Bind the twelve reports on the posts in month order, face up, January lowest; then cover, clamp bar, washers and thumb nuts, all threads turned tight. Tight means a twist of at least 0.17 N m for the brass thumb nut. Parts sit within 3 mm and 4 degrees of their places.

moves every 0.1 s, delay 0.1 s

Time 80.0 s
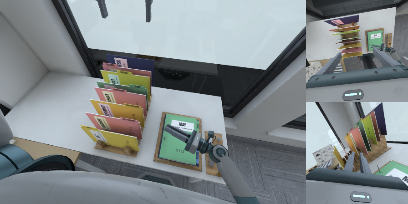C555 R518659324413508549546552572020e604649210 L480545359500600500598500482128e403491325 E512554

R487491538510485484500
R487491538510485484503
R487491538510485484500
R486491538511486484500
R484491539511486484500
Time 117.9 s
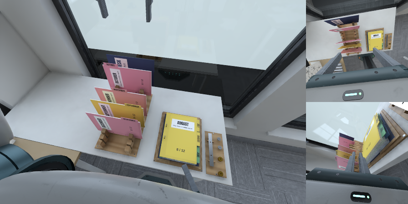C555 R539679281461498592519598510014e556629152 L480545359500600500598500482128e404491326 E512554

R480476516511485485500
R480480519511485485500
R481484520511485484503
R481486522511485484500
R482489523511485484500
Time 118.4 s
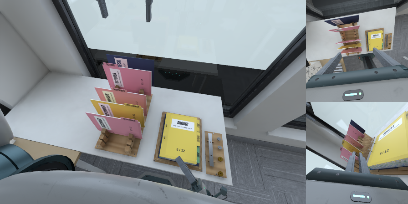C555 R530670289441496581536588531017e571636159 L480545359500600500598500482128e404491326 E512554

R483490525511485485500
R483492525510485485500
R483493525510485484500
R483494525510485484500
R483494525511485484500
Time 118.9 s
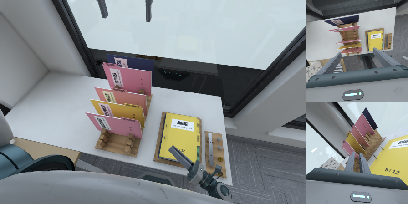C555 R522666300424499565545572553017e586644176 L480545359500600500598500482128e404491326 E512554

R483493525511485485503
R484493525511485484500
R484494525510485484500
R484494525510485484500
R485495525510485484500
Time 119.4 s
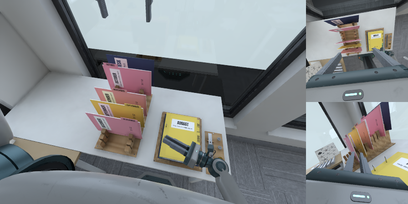C555 R515664310413508549546553572020e597648195 L480545359500600500598500482128e403491326 E512554

R485495526510485484500
R485495526511485484503
R485495526511486484500
R484495525511486484500
R482496526510485484500
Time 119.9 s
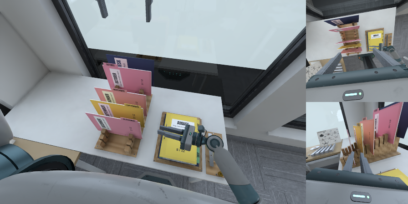C555 R508662321408522532537530588023e603650221 L480545359500600500598500482128e403491325 E512554

R480496526510485485500
R476498527510486485500
R472500525509488486500
R474502519506491490500
R478503511
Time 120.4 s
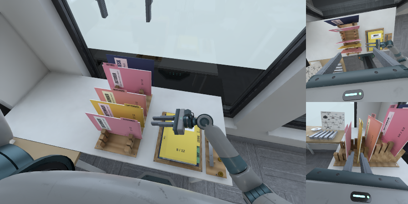C555 R499661332409539517522508597023e601648247 L480545359500600500598500482128e403491325 E512554

R487503504501498498500
R492501500
hold
hold
hold
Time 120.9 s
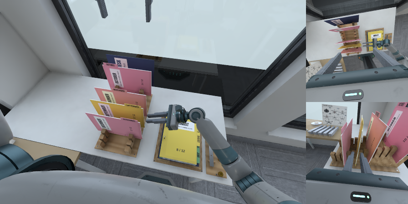C555 R493662335411542514518505598023e597648254 L480544358500600500598500482128e403491325 E512554

R494502501
R487505503
R477509505
R472511506501500500500
R472511506
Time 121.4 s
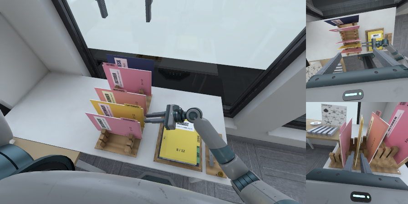C555 R489664336411542514518505598023e594649255 L480544359500600500598500482128e403491325 E512554

R478509505
R487505503
hold
hold
R500499499500501500477
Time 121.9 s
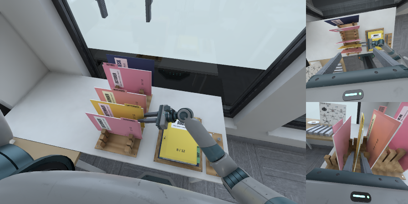C555 R480668338411542514518504598023e587650257 L480545359500600500598500482128e404491325 E512554

hold
hold
hold
hold
hold
R509491498
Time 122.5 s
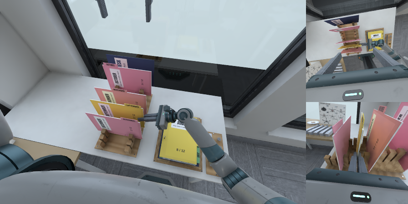C555 R480668338411542515518504598004e586650257 L480544359500600500598500482128e403491325 E512554

R519483496
R533470494
R543463492
R551458491
R555459491
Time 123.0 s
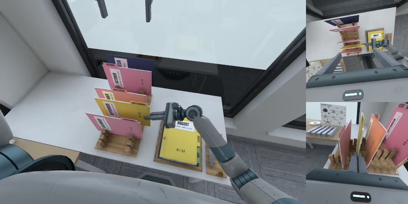C555 R491659337411544515518504598004e594648257 L480545359500600500598500482128e404491325 E512554

R558464490
R560470489
R563478488
R564485486
R565491486
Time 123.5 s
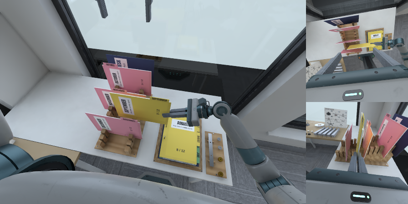C555 R519645332411543515519504598004e618639249 L480545359500600500598500482128e403491325 E512554

R565495485
R566497486e533481471
R565499485
R565500484499502503500
R561502483497504506500
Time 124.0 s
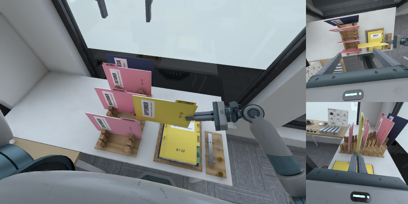C555 R548644327411542515519505598004e633631236 L480545359500600500598500482128e403491325 E512554

R549505481494508510500
R534508481492512513500
R517510482490514515500
R507510484490514516500
R500510486489514517500
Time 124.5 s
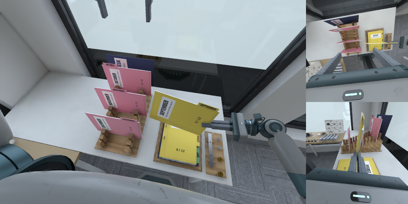C555 R562648320408528526532521592004e635629218 L480544359500600500598500482128e403491325 E512554

R498511486489514517500
R498511486490514516500
R498510486490513516500
R499510486490513516500
R499511487490513517500
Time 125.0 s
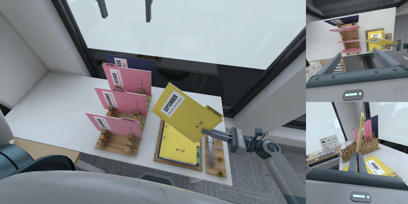C555 R562653315410512542543544579004e627634202 L480545359500600500598500482128e403491325 E512554

R497511486490514517500
R496511487490514516500
R494511487490514516500
R493511488491514516500
R491512488491514516500
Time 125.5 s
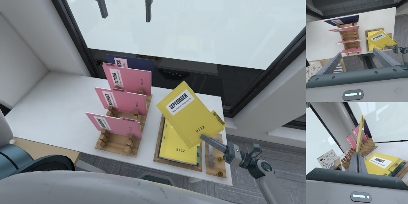C555 R561658310420500560545566560004e614637187 L480545359500600500598500482128e403491325 E512554

R489512488491514516500
R487512489490513516500
R485512489490513516500
R483512490491513516500
R482513490491514516500
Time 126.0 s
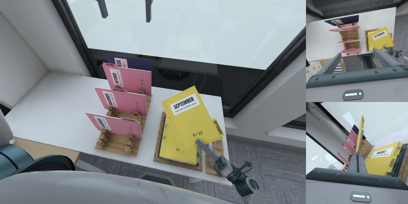C555 R556663306433495574539583541004e601639176 L480545359500600500598500482128e403491326 E512554

R480513490492514516500
R478513490491513516500
R477513490491513516500
R477514490491513516500
R477515490491514516500
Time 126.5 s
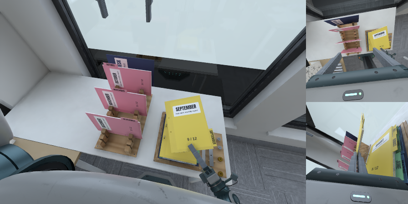C555 R548670302452494588524595520004e580639166 L480545359500600500598500482128e404491326 E512554

R477517490491514516500
R477521490491513515500
R478525490492512514500
R484524492494509510500
R491520495497505506500
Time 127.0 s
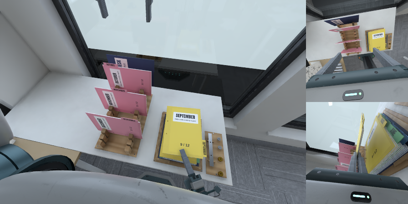C555 R539679298472499596504600502004e555637160 L480545359500600500598500482128e404491326 E512554

R497512497
R500506499501500501500
hold
R501499499501501500500
R500498499
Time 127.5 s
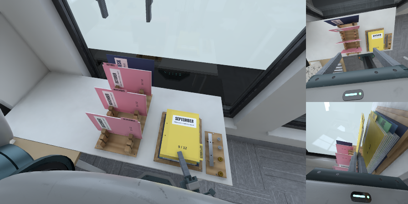C555 R537684297475500597500600500004e548636161 L480545359500600500598500482128e404491326 E512554

hold
hold
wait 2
R500501499
R500504499502499500500
R500506499
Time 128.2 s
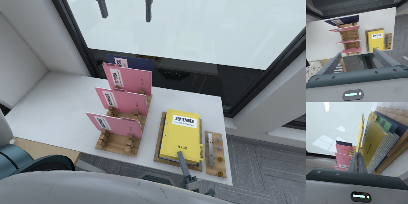C555 R537684297476500597500600500004e548636161 L480545359500600500598500482128e404491326 E512554

R501507499
R501507499
R500507499
hold
R500502499
